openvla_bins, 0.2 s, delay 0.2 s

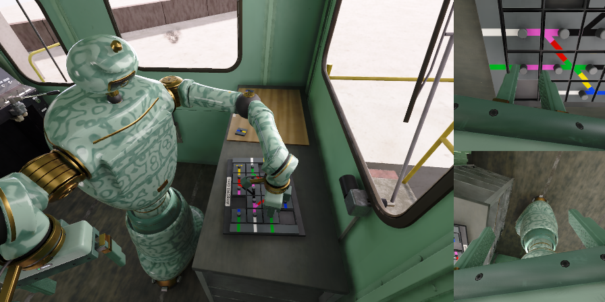R -258 222 383, 5 71 70, -93 29 -23, 110. L 143 185 675, 5 73 69, 28 -67 69, 30. Base. Camera 662, -5 -72 -69

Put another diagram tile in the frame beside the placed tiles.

128 128 128 128 128 128 255 128 100 154 126 104 106 70 128 128 128
